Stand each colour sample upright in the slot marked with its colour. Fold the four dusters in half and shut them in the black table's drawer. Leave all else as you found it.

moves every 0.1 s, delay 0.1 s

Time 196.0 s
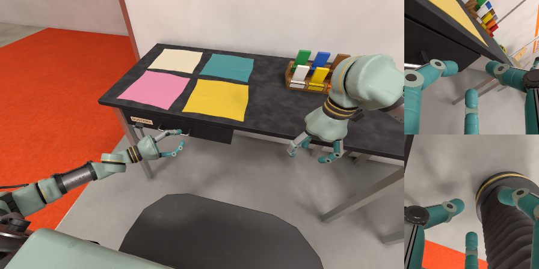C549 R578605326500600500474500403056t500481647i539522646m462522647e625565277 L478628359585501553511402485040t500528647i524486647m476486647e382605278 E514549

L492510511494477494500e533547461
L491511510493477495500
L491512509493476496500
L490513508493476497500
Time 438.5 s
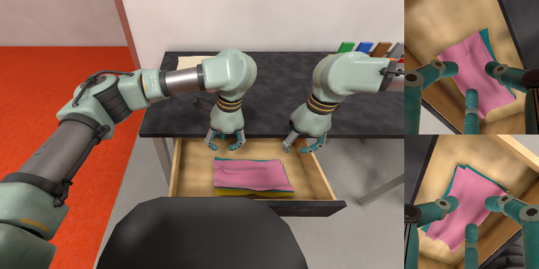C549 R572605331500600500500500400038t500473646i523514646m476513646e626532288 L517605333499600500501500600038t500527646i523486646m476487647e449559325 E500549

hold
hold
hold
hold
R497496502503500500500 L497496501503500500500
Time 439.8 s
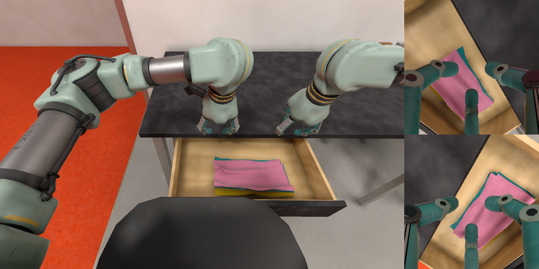C549 R566595341500596529500529404038t500473646i523514646m476513646e625529287 L512595342500596529501471596038t500527646i523486646m476487647e443551325 E500549

R474487541519500500500 L476488540519500500500
R471490547518500500500 L473490546518500500500
R470491551518500500500 L472491549517500500500
R469492553518500500500 L470493551517500500500e480534495
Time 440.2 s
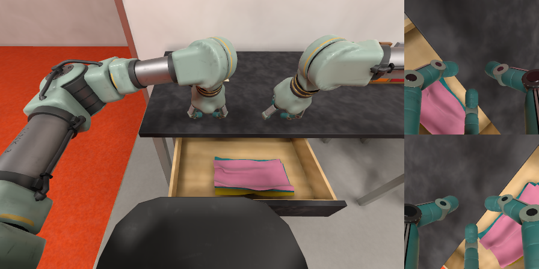C549 R558591355500587549500549413038t500473646i523514646m476513646e620527293 L504591356500587549501451587038t500527646i523486646m476487647e437553325 E500549

R469492553518500500500 L470493551518500500500
R469493553518500500500 L471494551518500500500
R470494554517500500500 L472494552518500500500
R472496555516500500500 L474496553516500500500
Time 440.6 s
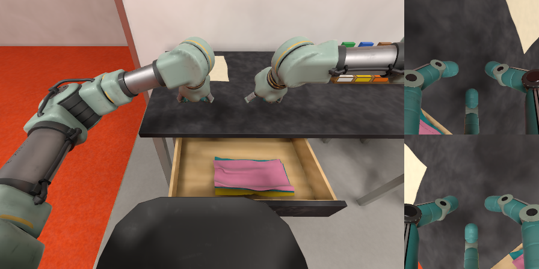C549 R548589373501576565500565424038t500473646i523514646m476513646e611530303 L495589374500576564501436576038t500527646i523486646m476487647e430564323 E500549

R474498556514500500500 L476497555514500500500
R477500558512500500500 L479500556512500500500
R479501559510500500500 L481501558511500499500
R482503559509500500500 L483503558510500500500
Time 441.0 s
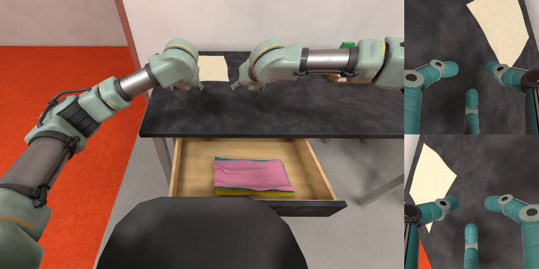C549 R540588393501566575499575434038t500473646i523514646m476513646e600535311 L488588392500566575501425566038t500527646i523486646m476487647e427570321 E500549

R482504559509500500500 L484504558509500500500
R482504559509500500500 L486504558509500500500
R483504559509500500500 L486504558509500499500
R483504559509500500500 L486503558509500499500
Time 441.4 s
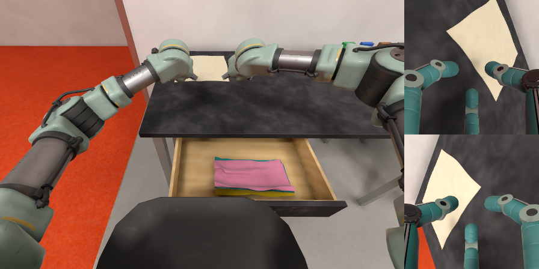C549 R534590413501559581500581441038t500473646i523514646m476513646e588542318 L483590412500559581500419559038t500527646i523486646m476487647e429571321 E500549

R484504557509499500500 L486503556509500500500
R485503551508499500500 L488502550508500500500
R488502544507500500500 L490501543507500500500
R490501534506500500500 L492500533506501499500
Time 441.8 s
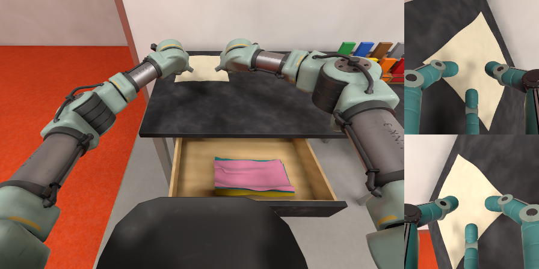C549 R529591431500551586500586449038t500473646i523514646m476513646e571549323 L478592430500551586500414551038t500527646i523486646m476487647e436569322 E500549

R493501525505500500500 L495500525505501499500
R496499514 L497499514
hold
hold
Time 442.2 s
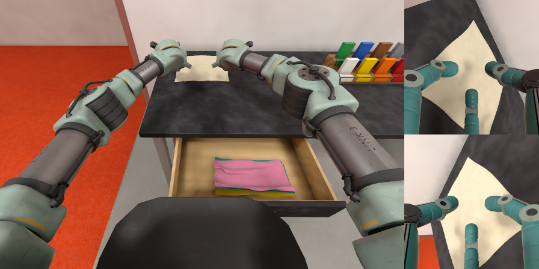C549 R526592440500547588500588453038t500473646i523514646m476513646e557554324 L476592439501547588500412547038t500527646i523486646m476487647e444566323 E500549

hold
L500498497
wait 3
R501498495 L500498496
R502498494 L501498496
hold
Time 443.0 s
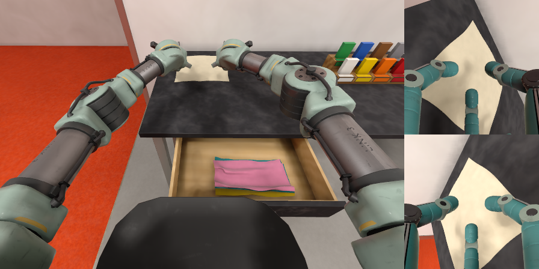C549 R526592440500547588500588453038t500473646i523514646m476513646e556555324 L476592439501547588500412547038t500527646i523486646m476487647e445566323 E500549

hold
hold
R500499497
hold
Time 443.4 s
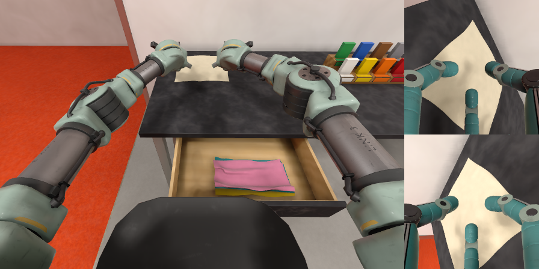C549 R526592440500547588500588453038t500473646i523514646m476513646e557554324 L477592439501547588500412547038t500527646i523486646m476487647e444566323 E500549

L500499497
R500504497e493507500 L500504497e505506500
R500513497e494515500 L500512497e505514500
R500523497e494525500 L499522497e505524500
